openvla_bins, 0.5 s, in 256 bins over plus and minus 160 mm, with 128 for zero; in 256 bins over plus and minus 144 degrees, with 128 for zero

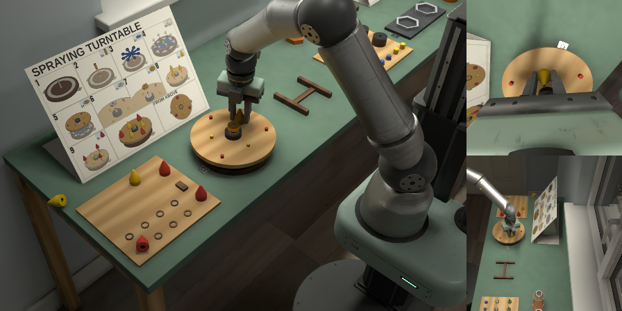R 17 -102 1428, -1 72 69, 94 24 -24, 27. Camera 978, 1 -72 -69

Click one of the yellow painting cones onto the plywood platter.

128 130 130 128 128 128 0
